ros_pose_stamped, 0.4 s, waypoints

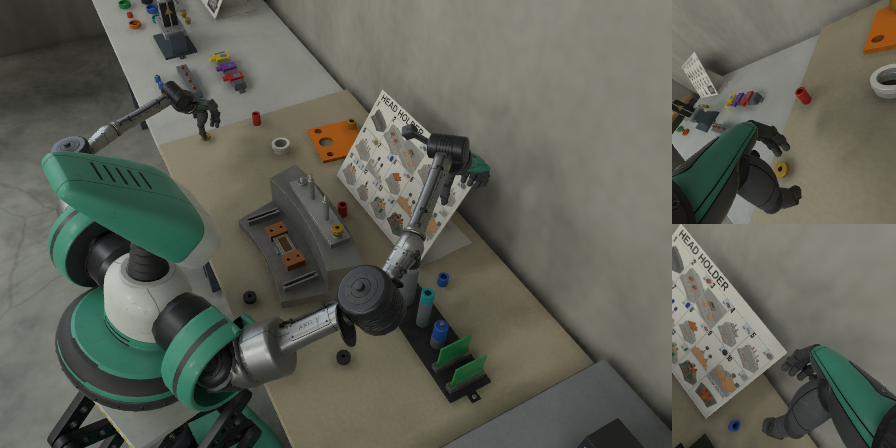R 704 -283 301, 0 1 -100, 100 3 0, 70, tips 15 4 125, 21 89 126, 4 89 125, -13 90 122, -28 92 108. L 619 555 73, 0 0 -100, -91 -42 0, 50, tips 15 -14 124, 24 -79 126, 6 -79 125, -10 -41 66, -21 -39 60. Base. Camera -130 -701 1168, 49 46 -74, 68 -73 -1
right_pose: {position: {x: 0.7036, y: -0.2826, z: 0.3008}, orientation: {x: -0.697, y: -0.717, z: -0.003, w: 0.001}}
right_gripper: {position: 0.0701}
right_thumb: {thumb_x: 0.0154, thumb_y: 0.0042, thumb_z: 0.1248}
right_index: {index_x: 0.0207, index_y: 0.0891, index_z: 0.1257}
right_middle: {middle_x: 0.0042, middle_y: 0.0895, middle_z: 0.1254}
right_ring: {ring_x: -0.0128, ring_y: 0.0898, ring_z: 0.1218}
right_little: {little_x: -0.0277, little_y: 0.0917, little_z: 0.1082}
left_pose: {position: {x: 0.6193, y: 0.5549, z: 0.0734}, orientation: {x: 0.844, y: -0.537, z: 0.000, w: 0.002}}
left_gripper: {position: 0.0500}
left_thumb: {thumb_x: 0.0146, thumb_y: -0.0144, thumb_z: 0.1242}
left_index: {index_x: 0.0241, index_y: -0.0794, index_z: 0.1256}
left_middle: {middle_x: 0.0063, middle_y: -0.0795, middle_z: 0.1252}
left_ring: {ring_x: -0.0097, ring_y: -0.0407, ring_z: 0.0663}
left_little: {little_x: -0.0210, little_y: -0.0388, little_z: 0.0596}
base: {forward: 0.0000, left: 0.0000, turn_left: 0.000}

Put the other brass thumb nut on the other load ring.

right_pose: {position: {x: 0.7034, y: -0.2829, z: 0.3009}, orientation: {x: -0.697, y: -0.717, z: -0.003, w: 0.001}}
right_gripper: {position: 0.0704}
right_thumb: {thumb_x: 0.0156, thumb_y: 0.0035, thumb_z: 0.1247}
right_index: {index_x: 0.0207, index_y: 0.0894, index_z: 0.1257}
right_middle: {middle_x: 0.0042, middle_y: 0.0899, middle_z: 0.1252}
right_ring: {ring_x: -0.0127, ring_y: 0.0893, ring_z: 0.1217}
left_pose: {position: {x: 0.6239, y: 0.5975, z: 0.0534}, orientation: {x: 0.906, y: -0.422, z: -0.002, w: -0.003}}
left_gripper: {position: 0.0503}
left_thumb: {thumb_x: 0.0147, thumb_y: -0.0141, thumb_z: 0.1242}
left_index: {index_x: 0.0241, index_y: -0.0796, index_z: 0.1256}
left_ring: {ring_x: -0.0098, ring_y: -0.0408, ring_z: 0.0663}
left_little: {little_x: -0.0212, little_y: -0.0392, little_z: 0.0592}
